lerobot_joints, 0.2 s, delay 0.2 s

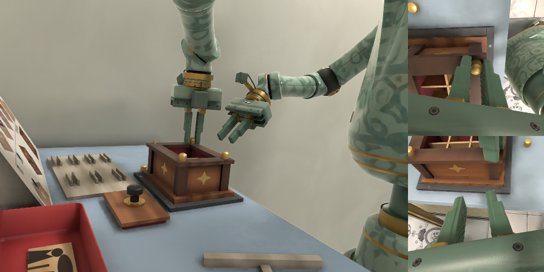R joints 52 27 -80 102 64 -41 6, 414 69 99, 20 76 -62, 97 -25 1, 26. L joints 86 30 -107 93 103 -81 43, 471 141 93, 2 -1 -100, -71 -70 -1, 14. Torso joints 376. Base. Camera 100 756 231, 48 -86 -18, -86 -50 9
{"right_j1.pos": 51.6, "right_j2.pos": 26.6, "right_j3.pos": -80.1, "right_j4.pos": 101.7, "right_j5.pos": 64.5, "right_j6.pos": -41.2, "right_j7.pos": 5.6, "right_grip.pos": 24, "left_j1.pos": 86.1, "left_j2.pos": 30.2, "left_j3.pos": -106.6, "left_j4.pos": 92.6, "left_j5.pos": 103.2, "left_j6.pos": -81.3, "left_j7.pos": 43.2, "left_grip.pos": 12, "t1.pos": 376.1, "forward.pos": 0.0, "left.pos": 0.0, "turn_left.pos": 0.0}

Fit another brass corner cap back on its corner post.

{"right_j1.pos": 51.7, "right_j2.pos": 26.6, "right_j3.pos": -80.0, "right_j4.pos": 101.9, "right_j5.pos": 64.6, "right_j6.pos": -41.4, "right_j7.pos": 5.7, "right_grip.pos": 24, "left_j1.pos": 86.0, "left_j2.pos": 30.2, "left_j3.pos": -106.8, "left_j4.pos": 92.6, "left_j5.pos": 103.3, "left_j6.pos": -81.3, "left_j7.pos": 43.4, "left_grip.pos": 0, "t1.pos": 374.9, "forward.pos": 0.0, "left.pos": -0.1, "turn_left.pos": 0.0}
